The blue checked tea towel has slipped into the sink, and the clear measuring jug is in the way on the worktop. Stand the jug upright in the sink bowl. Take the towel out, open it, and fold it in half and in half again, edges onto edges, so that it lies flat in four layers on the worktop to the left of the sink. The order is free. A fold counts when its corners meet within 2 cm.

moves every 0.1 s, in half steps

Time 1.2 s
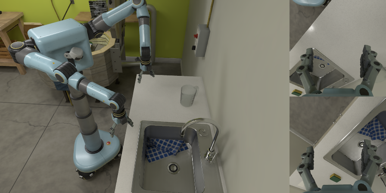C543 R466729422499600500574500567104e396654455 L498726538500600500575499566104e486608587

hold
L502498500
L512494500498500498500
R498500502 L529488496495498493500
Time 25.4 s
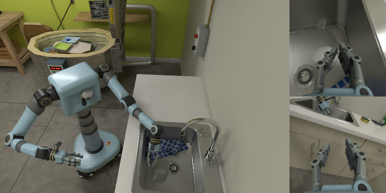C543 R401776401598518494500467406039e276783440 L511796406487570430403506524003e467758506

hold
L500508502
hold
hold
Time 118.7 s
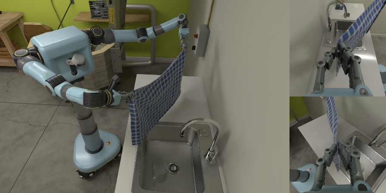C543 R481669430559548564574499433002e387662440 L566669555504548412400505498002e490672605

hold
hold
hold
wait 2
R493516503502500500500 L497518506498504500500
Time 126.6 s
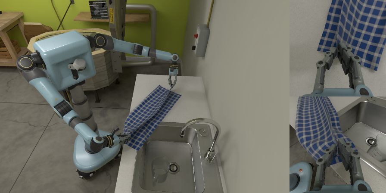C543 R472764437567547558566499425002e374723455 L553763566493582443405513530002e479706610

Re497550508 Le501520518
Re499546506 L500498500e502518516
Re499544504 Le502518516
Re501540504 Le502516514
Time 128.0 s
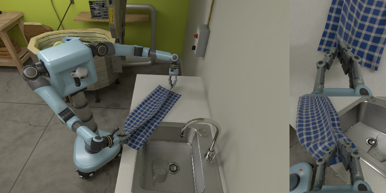C543 R472764437567547558566499425002e374741457 L553763565493582443406513530002e480713617

R505506497498502502500 L507508497498498500500
R511512492495504503500 L515516494
R516516488495504503500 L522522489498498498500
R520520485495504503500 L524526485500496498500
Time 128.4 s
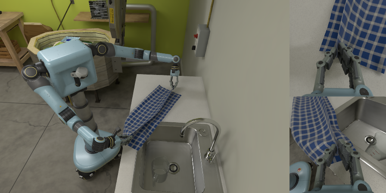C543 R474767436567550555564499423002e375739456 L557767564494581441405513529002e481717611

R520524485493504503500 L524528485500494498500
R520524485493506503500 L524530485500494498500
R520526485493506505500 L524530485500494498500
R520526487493506505500 L522530487500494498500
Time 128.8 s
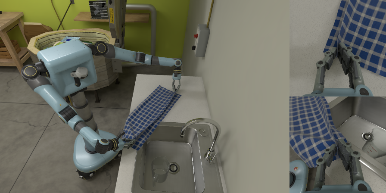C543 R479773432567554551562497421002e378733453 L562773561497580441404514524002e484720601

R518522488493506503500 L518526488
R513518492495504503500 L512520490502496500500
R507508495 L507510495
R501500496498502502500
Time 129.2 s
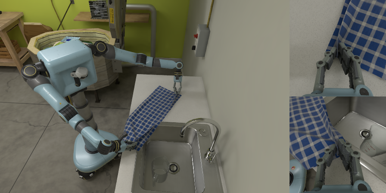C543 R482776431567557548560497420002e381728451 L565777559498581441403514522002e487720593

R498500500
hold
R500500500
hold
hold
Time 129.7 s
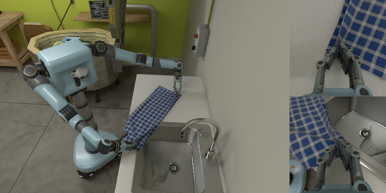C543 R482776431567557547560496420002e381728451 L565777559498581441403514522002e487720593

hold
hold
R505500497507508505500 L505498495499490506500
R509500493515514508510 L509498491500482512510
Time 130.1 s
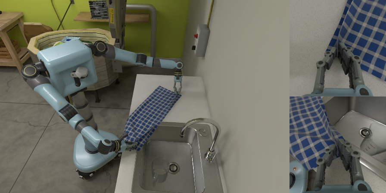C543 R482776430567557547557501418003e381728451 L565777559498581441402511517002e487719593

R509498493513510508508 L509498493501486510508
R505498495505504505515 L505498495501494504517
R502496498 L502498498
R502496498500500500520 L502496498500500500519
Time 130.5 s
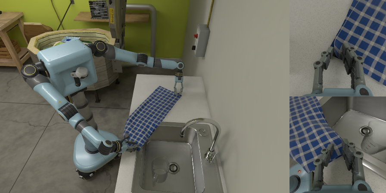C543 R483776430567557547554506416025e383722448 L567777558498581441401507513023e489717589

hold
R500496498498502500505 L502496500500500500507
R494488497498500500500 L501488508
R487478494 L500474516500500500503
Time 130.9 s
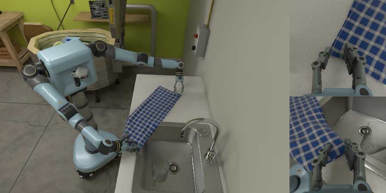C543 R483774429567557547554505416035e383723449 L567775559498581441401507513036e490716588

R480466485502498500500 L500462526
R472464482502498500505 L500454530500500500503
R467464479500498498500 L499456524502500498500
R465476479501498496500 L500464516505502497500
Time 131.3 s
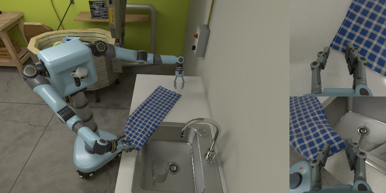C543 R477767424567557548555505417040e379729449 L567766564499582443401508513040e488715595

R465486479497498493500 L496472501505506497500
R466496481495498493500 L492482487505508497500
R477500489 L494492489504506499500
R492500497498500498500
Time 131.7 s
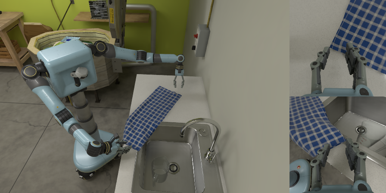C543 R471766421569556547556501417040e374734448 L566763563498584445402509518040e488715597

hold
L498500500
hold
R500498500
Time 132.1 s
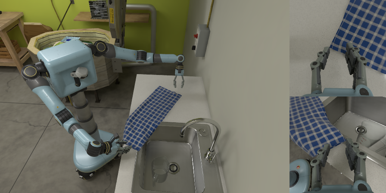C543 R471766421569556547556501417040e374735448 L566763563498584445402509518040e488715597

R496498499 L500502500500498498500
R479498491495496493500 L498514502507494495500
R460500482492492487500 L494528501511490492500
R451500479488490482500 L492532499512488488500
